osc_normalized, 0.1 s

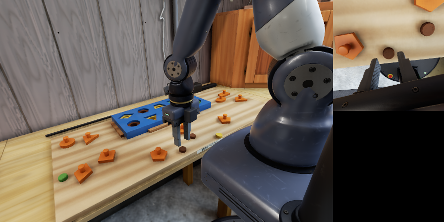R 283 126 65, 0 0 -100, 18 -98 0, 33. Base. Camera -75 392 372, 78 -47 -42, -54 -84 -6

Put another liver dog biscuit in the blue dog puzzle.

[-0.001, -0.002, -0.032, 0.000, 0.000, 0.000, 0.39, 0.000, 0.000, 0.000]
